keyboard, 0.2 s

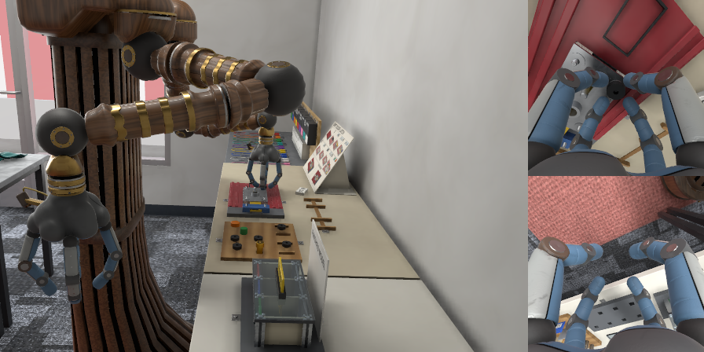R -326 445 728, 0 100 0, 93 0 37, 60, tips 0 -40 179, 40 0 179, 0 40 179, -40 0 179. L 30 586 1818, 0 100 -1, 10 1 100, 38, tips 0 29 178, 29 0 179, 0 -28 179, -29 0 178. Base. Camera 644, 2 29 96, 100 -5 0

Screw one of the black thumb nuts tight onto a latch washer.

R> x1 L> s1 q15
